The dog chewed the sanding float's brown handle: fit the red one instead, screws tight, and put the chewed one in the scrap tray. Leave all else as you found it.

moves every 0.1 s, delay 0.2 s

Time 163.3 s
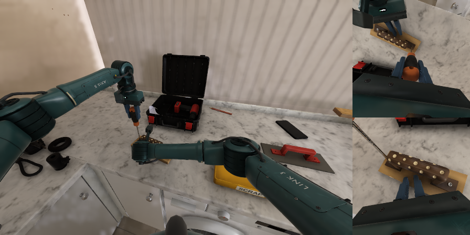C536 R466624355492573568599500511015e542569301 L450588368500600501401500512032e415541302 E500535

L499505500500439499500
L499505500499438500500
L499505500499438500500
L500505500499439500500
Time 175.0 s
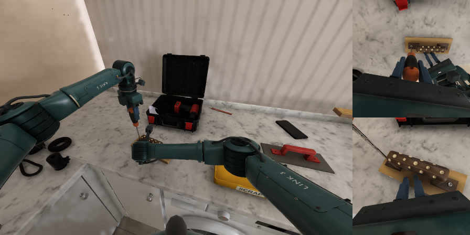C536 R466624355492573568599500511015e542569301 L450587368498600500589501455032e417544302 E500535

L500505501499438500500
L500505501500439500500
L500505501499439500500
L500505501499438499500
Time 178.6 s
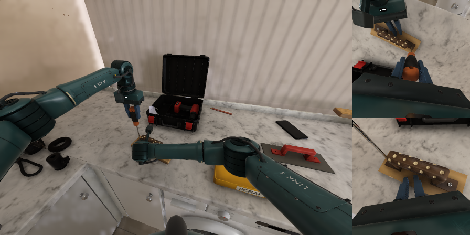C536 R466624355492573568599500511015e542569301 L450587368501600501403501525032e415541302 E500535

L499505501499451500500
L499504500499441500500
L499504500500441500500
L499504500500441500500
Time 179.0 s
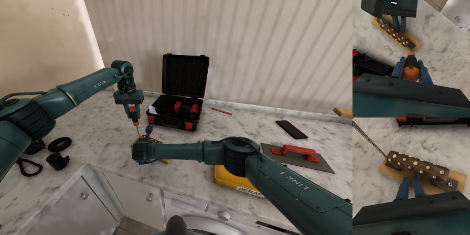C536 R466624355492573568599500511015e542569301 L450588368501600501400501491032e415542302 E500535

L499504500499440499500
L499504500499440499500
L500504500499440500500
L500504500499439500500e502507500
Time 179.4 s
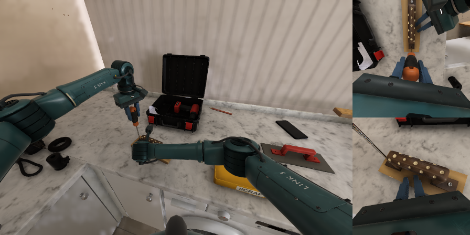C536 R466624355492573568599500511015e542569301 L450587368500600502443501418032e415542302 E500535

L500504500499440500500
L500504500499441500500
L500504500499440500500
L500504500499440500500
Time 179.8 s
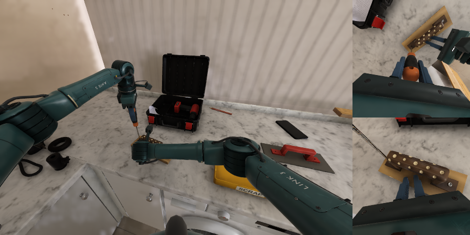C536 R466624355492573567599500511015e542569301 L450587368499600501526501404032e415544302 E500535

L500504500499440500500
L501504500499440500500
L501504500499439500500
L501504501499440500500
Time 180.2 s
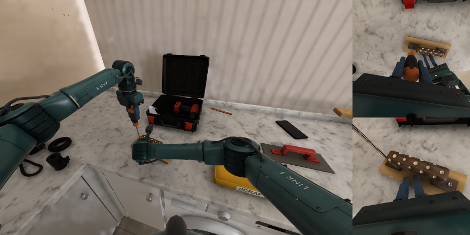C536 R466624355492573568599500511015e542569301 L450587367499600500595501468032e417545302 E500535

L500504501499440499500
L500505501499440499500
L500505501499440499500
L500505502499440499500
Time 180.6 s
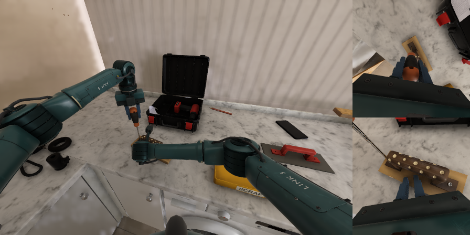C536 R466624355492573568599500511015e542569301 L451587368499600500590501543032e417545302 E500535

L500505502499440499500
L500505501499440500500
L500505501499440500500
L499505502499440499500e501508500
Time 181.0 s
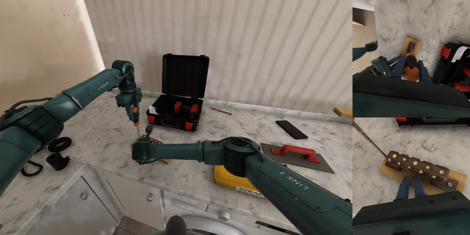C536 R466624355492573568599500511015e542569301 L451587368500600500525500597032e417546303 E500535

L499505502499444499500e502510500
L499505501499464500500e501506500
hold
hold
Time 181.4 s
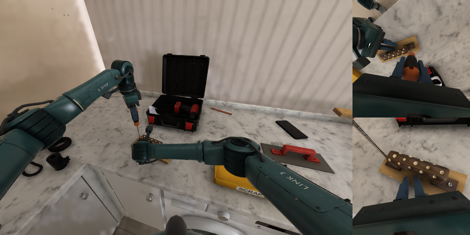C536 R466624355492573568599500511015e542569301 L451587368501600500444501583032e418548303 E500535

hold
L500487501500510500500
L500471500500524500500
L500467500500539500500
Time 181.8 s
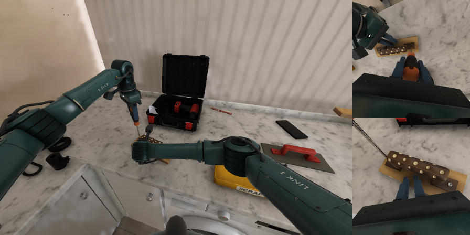C536 R466624355492573568599500511015e542569301 L451587368501600500434500576032e418548303 E500535

L500478500500549500500
Re499502499 L501484501500554500500e502483500
L502486500500556500500e501483499
L505488498501557500500
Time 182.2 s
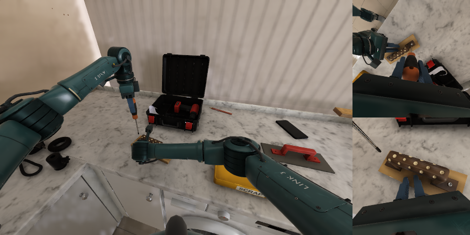C536 R466624355492573567599500511015e542569301 L451576368501600500482501598032e419541303 E500535

L508491496501556500500
L511494494500556500500e499491498
L514498493500556499500e499492499
L516500492501556499500
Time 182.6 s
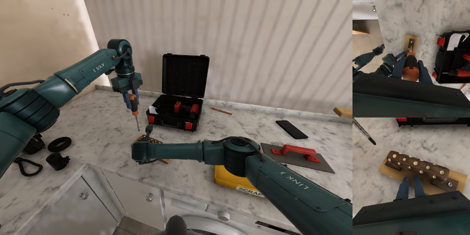C536 R466624355493573567599500511015e542569301 L453571367500600499560500580032e420536303 E500535

L517501491501556499500
L518500491500556500500e501494499
L518500492500556500500e502492499
L518500492501556499500
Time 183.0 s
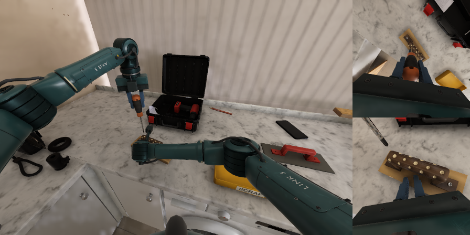C536 R466624355493573567599500511015e542569301 L460570363500600500600500510032e419534303 E500535

L518501491501555499500
L518501491501556500500
L518501491500556500500
L518501491500556500500
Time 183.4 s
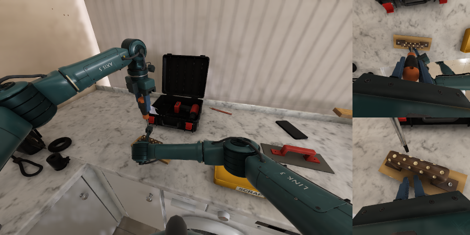C536 R466625355493573567599500511015e542569301 L467570359501600500574500433032e420533303 E500535

L518500491501555500500
L518500491501556500500
L518500491500556500500
L517501491500556500500
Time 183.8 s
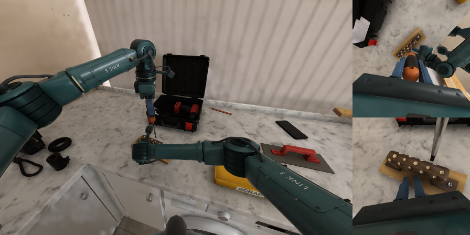C536 R466625355492573567599500511015e542569301 L475570354500600501500501400032e423533304 E500535

L516502492501556500500
L513504494501556500500
L511507495500556500500
L507511497500556500500
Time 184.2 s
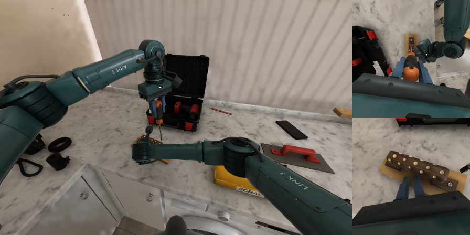C536 R466625355492573567599500511015e542569301 L483571350501600501426501432032e425533304 E500535

L504513499500556500500
L501515501500555500500
L500517501500553500500
L499519501501540500500
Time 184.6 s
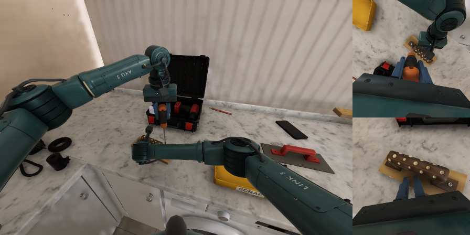C536 R466625355492573567599500511015e542569301 L487575349501600500402501519032e427536305 E500535

L499518501501524500500
L499512501500511500500
L500504501
hold
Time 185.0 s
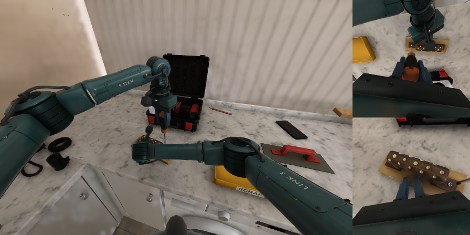C536 R466625355492573567599500511015e542569301 L487582349501600500423501563032e426539305 E500535

L500501501500500500500
hold
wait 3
L500507501
L501514502
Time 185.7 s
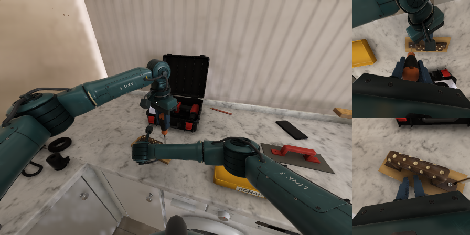C536 R466625355492573567599500511015e542569301 L487583349501600500425501566032e426540305 E500535

L500516502
L500512501
L499507501
hold
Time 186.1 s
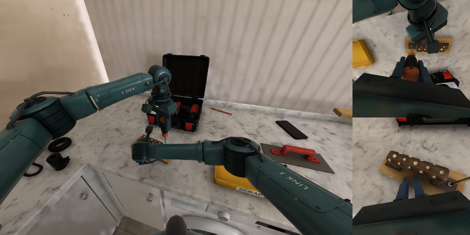C536 R466625355492573567599500511015e542569301 L487588349501600500425501566032e426542305 E500535

hold
hold
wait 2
L499504501500476500500
L499504501499451500500
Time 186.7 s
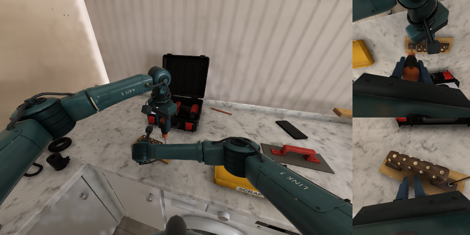C536 R466625355492573568599500511015e542569301 L487589349502600500425501566032e426542305 E500535

L499504500499440500500
L499504500499438501500
L499504500499438500500
L499504500499439500500
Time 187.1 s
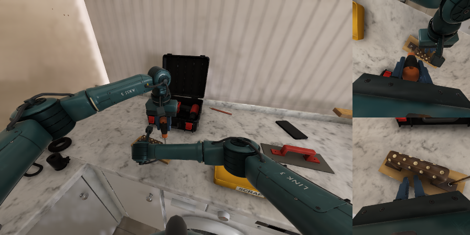C536 R466625355492573568599500511015e542569301 L487589349501600501400501504032e425543305 E500535

L499504499499439500500
L500504499499439500500
L500504500499438500500
L500504500499439500500
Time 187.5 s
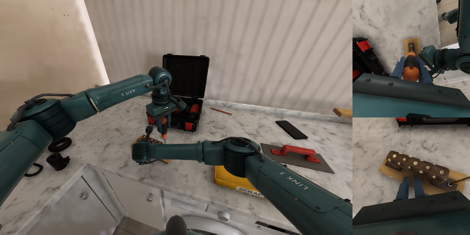C536 R466625355492573568599500511015e542569301 L487589349500600502444502417032e426543305 E500535

L500504500499439500500
L500504500499439500500
L500504500499439500500
L500504500499439499500
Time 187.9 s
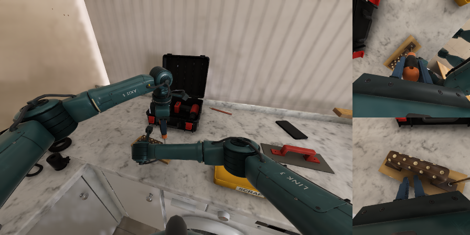C536 R466625355492573568599500511015e542569301 L487589348499600502519502402032e426543305 E500535

L500504501499439499500
L500504501499439500500e503509500
L500504501499439500500e502508500
L500504501499440500500
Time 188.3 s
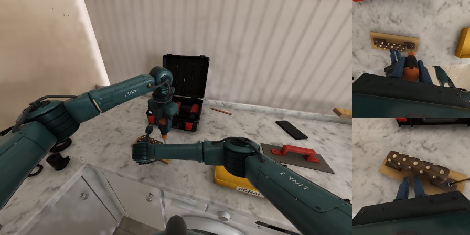C536 R466625355492573568599500511015e542569301 L487588348499600500593501464032e428545305 E500535

L500504501499438500500
L500504501499438500500
L500504501499439500500
L500503501499443500500
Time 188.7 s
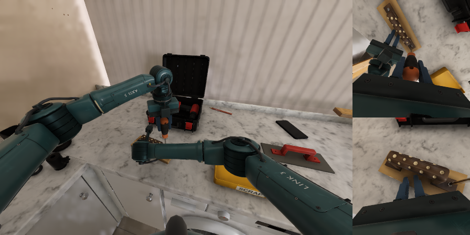C536 R466624355492573568599500511015e542569301 L487588348500600499592501540032e428546305 E500535

L500499500499463500500
L500494500499491500500e499492500
L500493500499522500500e499488500
L500496500500547500500e499490500
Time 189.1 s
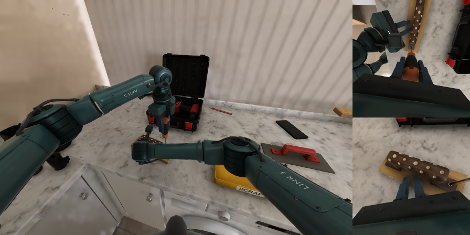C536 R466624355492573567599500511015e542569301 L487588348500600499549500587032e428547305 E500535

L500499500500558500500
L499500501500560500500
L498500501500560500500
L498500500500561499500
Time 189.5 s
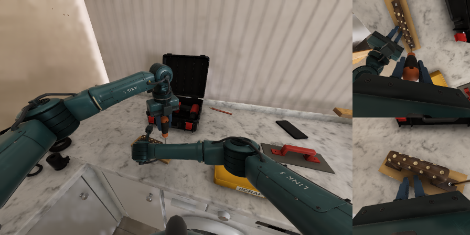C536 R466624355492573567599500511015e542569301 L487586348499600499593501537032e428543305 E500535

L499500500500560499500
L499501501500560500500
L499501502500561500500
L499500501500561500500
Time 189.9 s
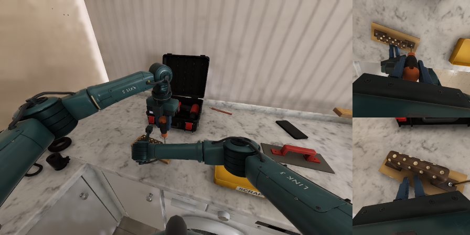C536 R466624355493573567599500511015e542569301 L487586348499600499587501451032e427542305 E500535

L499500501500560500500
L499500502500560500500
L499500502500561500500
L499500502500560499500
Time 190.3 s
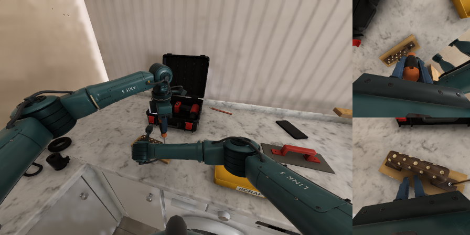C536 R466624355492573567599500511015e542569301 L486586348499600501516501401032e426541305 E500535

L500501502500560500500
L500501502500560500500
L501500502500560500500
L500500502500560500500
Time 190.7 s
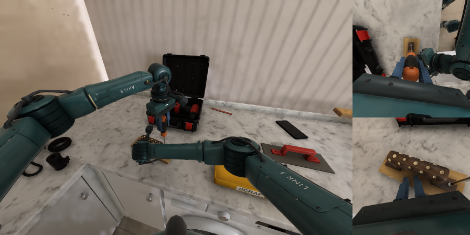C536 R466624355493573567599500511015e542569301 L486586348500600502432501426032e426541305 E500535

L500501501500561500500
L500501501500560500500
L501500501500560500500
L501501501500556500500
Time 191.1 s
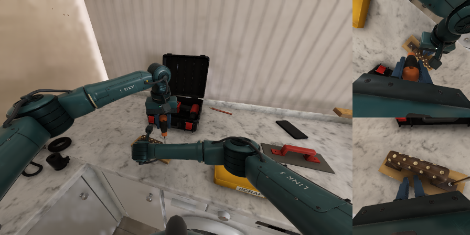C536 R466624355492573567599500511015e542569301 L486586349501600501400501506032e425540305 E500535

L501506501500536500500
L500511501500514500500
L500509500
hold
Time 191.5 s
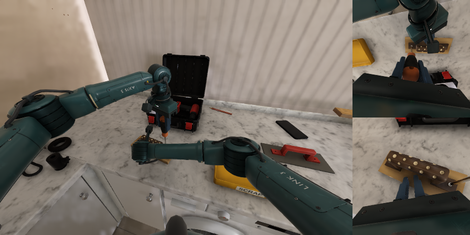C536 R466624355492573567599500511015e542569301 L487588349501600500425501566032e426541305 E500535

hold
hold
L499504501499475500500
L499504501499450500500
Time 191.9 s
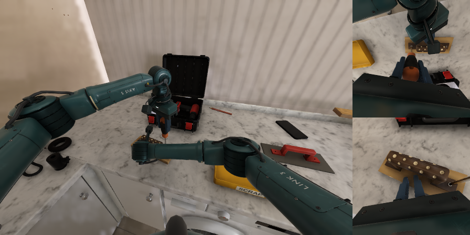C536 R466624355492573568599500511015e542569301 L487588349501600501425500566032e426541305 E500535

L498504501499440500500
L498504500499439500500
L498504500499438500500
L499504500499439500500
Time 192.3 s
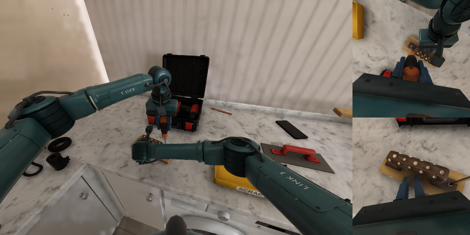C536 R466624355492573568599500511015e542569301 L487588349501600502400501503032e425541305 E500535

L499504500499439500500
L500504499499438500500
L500504499499438500500
L500504499499439500500
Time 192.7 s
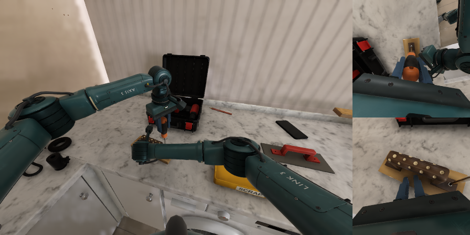C536 R466624355492573568599500511015e542569301 L486588349500600502444502417032e425542305 E500535

L500504500499439500500
L500504500499439500500
L500504500499438500500
L500504501499438500500e503508500
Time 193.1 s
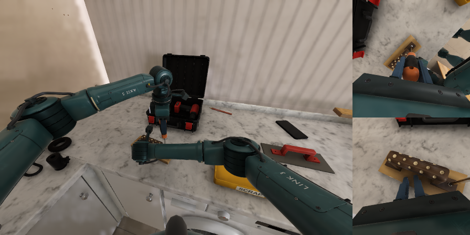C536 R466624355492573568599500511015e542569301 L487588348498600502529502404032e426542305 E500535

L500504501499438499500e503508501
L500504501499439499500
L500504501499438500500
L500504501499438500500
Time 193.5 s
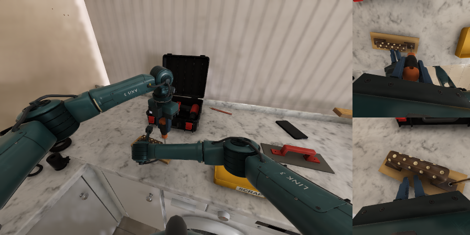C536 R466624355492573568599500511015e542569301 L487588348499600500593501463032e427544305 E500535

L500504501499438500500
L500504501499438500500
L500504500499438500500
L500503500500443500500
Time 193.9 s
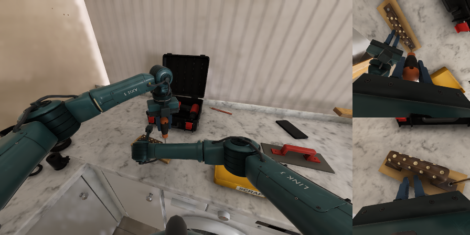C536 R466624355492573568599500511015e542569301 L487588349500600499592501540032e428544305 E500535

L500499500499464500500
L500494501499490500500
L500493500499522500500
L499496500500547500500
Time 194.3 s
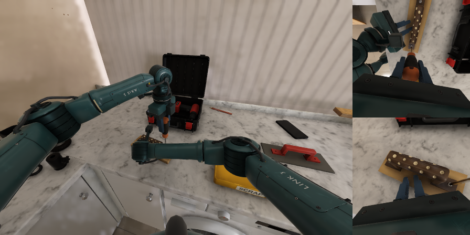C536 R466624355492573567599500511015e542569301 L487587348500600499549500587032e427545305 E500535

L499499500500558500500
L499500500500560500500
L499500501500561500500
L499500501500560500500
